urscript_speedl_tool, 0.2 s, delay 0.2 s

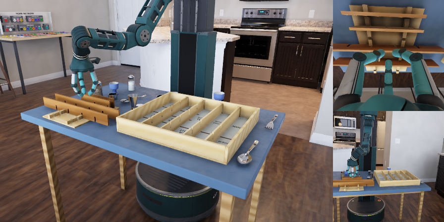R -346 325 1058, 1 100 0, 49 -1 -87, 23, tips 0 -19 153, 17 10 153, -17 10 152. Base. Camera 415, 0 36 93, 100 -1 0

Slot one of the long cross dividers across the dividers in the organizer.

speedl(in_tool([-0.003, -0.003, 0.002, 0.01, 0.00, 0.02]), a=5)
rq_move(216)
set_thumb([0.000, 0.000, 0.000])
set_index([0.000, 0.000, 0.000])
set_middle([0.000, 0.000, 0.000])
set_base([0.000, 0.000, 0.00])
